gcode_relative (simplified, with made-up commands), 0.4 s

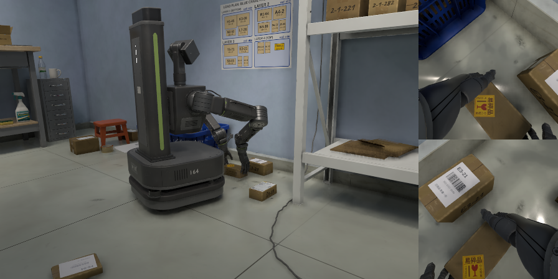R 462 58 79, -9 72 -68, 36 -62 -70, 22, tips 57 74 72, 26 104 95, 5 112 100, -17 105 96, -37 89 83. L 446 110 79, 33 -66 -68, 4 -71 70, 22, tips 57 -74 72, 26 -105 94, 5 -112 100, -17 -105 96, -38 -89 82. Base. Camera -638 -1471 673, 49 84 -22, 86 -51 -3

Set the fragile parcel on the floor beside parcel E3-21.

T1 G91 G1 X0.0 Y0.0 Z0.0 A0.0 B0.0 C0.0 S19.4
T1 M100 (index) 0.9 4.8 -1.7
T1 M100 (middle) 0.0 3.7 -3.1
T1 M100 (ring) -0.7 5.0 -2.3
T1 M100 (little) -1.2 4.0 -2.0
T2 G91 G1 X0.0 Y0.0 Z0.0 A0.0 B0.0 C0.0 S20.8
T2 M100 (index) -0.1 -4.6 -0.9
T2 M100 (middle) 0.0 -4.9 -2.9
T2 M100 (ring) -0.9 -5.1 -2.9
T2 M100 (little) -0.8 -3.5 -0.7
